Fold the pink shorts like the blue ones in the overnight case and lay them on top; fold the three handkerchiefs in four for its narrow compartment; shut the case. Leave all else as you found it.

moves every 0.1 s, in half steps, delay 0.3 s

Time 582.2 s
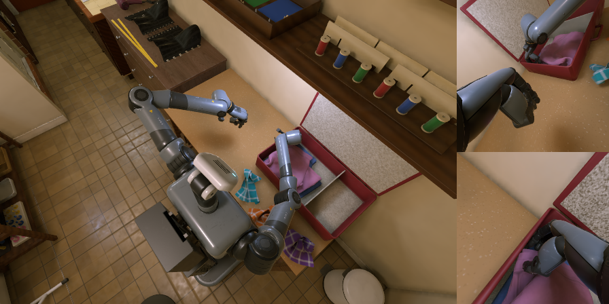C562 R592790420483598498570513570033t517521624i526569625m506572624r487540567e563729316 L517748426500600500400500497000t523456581i524452624m506457575r487460567e413669400

R498506493t500505500i500495500m500495500
R495508494t500504500i499495500m500495500
R495508494t499504500i499495500m500495500
R497508495t500504500i499494500m500494500
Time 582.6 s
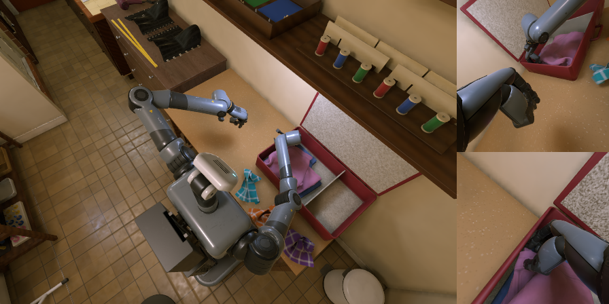C562 R591790419483598498570514570023t517525624i525563625m506566625r487540567e564730314 L517748426500600500400500497000t523456581i524452624m506457575r487460567e413669400

R497508495t500504500i499494500m500494500
R498508493t500505500i499493499m500494499
R498508493t500505500i499492499m500493499
R498508493t500505500i499492498m500493499
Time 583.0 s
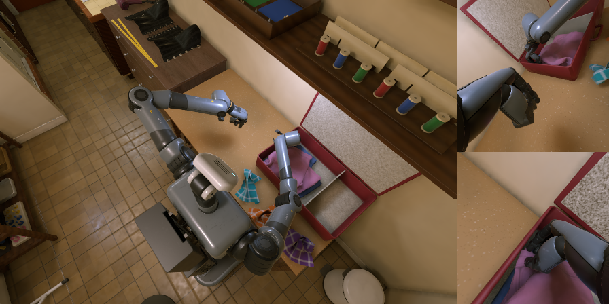C562 R590790419483598498570514570013t517530624i524557625m506560625r487540567e564731313 L517748426500600500400500497000t523456581i524452624m506457575r487460567e413669400

Rt500506500m500493499
Rt500502499i500497499m500497498
R499510496t501516495i499492497m500490495r500501499
Rt503528488i499485493m500484491r500500497
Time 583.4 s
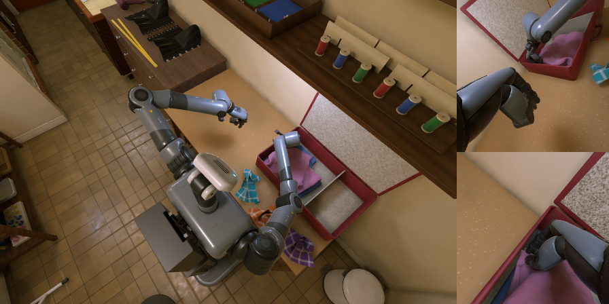C562 R589789418483598499570513570004t517533624i524551625m506557626r487540567e565732312 L517748426500600500400500497000t523456581i524452624m506457575r487460567e413669400

R501508496t505536483i498481491m500481489
Rm500485491r500500497
Rm500487492r500500497
Rr500500497
Ri498480490m500486492r500500497
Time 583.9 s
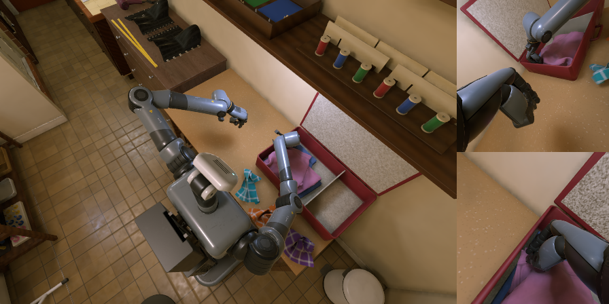C562 R589789418483598498570513570000t516536623i524550625m506550623r487540564e565733312 L517748426500600500400500497000t523456581i524452624m506457575r487460567e413669400

R503504497r500500497
R503502497
R503500497r500501498
R503496497
